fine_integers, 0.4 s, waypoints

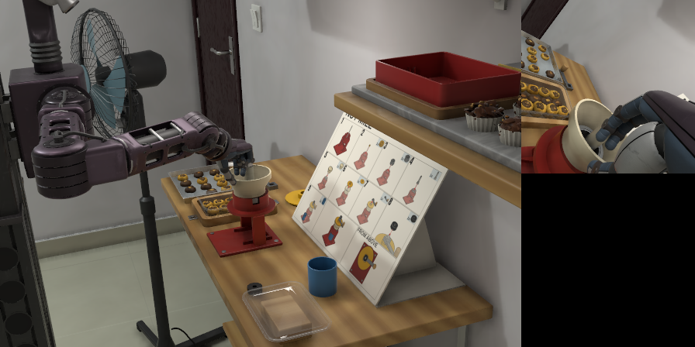R 388 -274 172, 23 18 -96, 67 68 29, 19, tips 13 23 104, 20 55 105, 6 55 105, -9 34 55, -18 34 49. Base. Camera 51 -1515 666, 28 89 -36, 95 -32 -6
38813,-27419,17185,11346,27463,3908,1874,1275,2345,10412,1991,5484,10510,554,5473,10533,-854,3405,5492,-1816,3356,4877,0,0,0

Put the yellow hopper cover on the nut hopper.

37675,-28499,22047,11344,27457,3918,1878,1242,2310,10413,1995,5529,10512,517,5500,10507,-853,3399,5558,-1795,3252,4992,1,1,0
